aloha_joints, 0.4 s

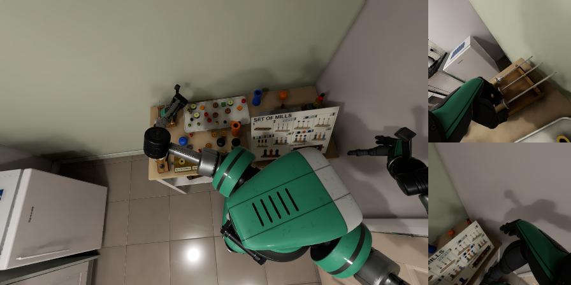R joints 23 133 38 129 130 -65 99, 328 -108 439, 16 52 -84, 87 -47 -13, 96, tips 15 -12 123, 21 106 124, 4 106 125, -13 107 122, -28 104 102. L joints 59 119 -86 98 68 -75 123, 141 729 55, 3 2 -100, 67 -74 0, 15, tips 16 -27 124, 15 -69 125, 6 -43 74, -10 -40 66, -21 -39 60. Torso joints 274. Base. Camera -104 110 1070, 24 28 -93, 59 -80 -9
[1.022, 2.081, -1.496, 1.706, 1.190, -1.304, 2.144, 0.15, 0.016, -0.027, 0.124, 0.015, -0.069, 0.125, 0.006, -0.043, 0.074, -0.010, -0.040, 0.066, -0.021, -0.039, 0.060, 0.409, 2.329, 0.664, 2.254, 2.276, -1.135, 1.726, 1.00, 0.015, -0.012, 0.123, 0.021, 0.106, 0.124, 0.004, 0.106, 0.125, -0.013, 0.107, 0.122, -0.028, 0.104, 0.102, 0.274, 0.000, 0.000, 0.000]

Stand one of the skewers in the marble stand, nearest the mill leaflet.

[1.019, 2.071, -1.506, 1.700, 1.186, -1.293, 2.152, 0.07, 0.015, -0.032, 0.124, 0.015, -0.063, 0.125, 0.006, -0.043, 0.074, -0.010, -0.040, 0.066, -0.021, -0.039, 0.059, 0.408, 2.330, 0.665, 2.254, 2.277, -1.135, 1.726, 1.00, 0.015, -0.012, 0.123, 0.021, 0.106, 0.124, 0.004, 0.106, 0.125, -0.013, 0.107, 0.122, -0.028, 0.104, 0.102, 0.274, 0.000, 0.000, 0.000]
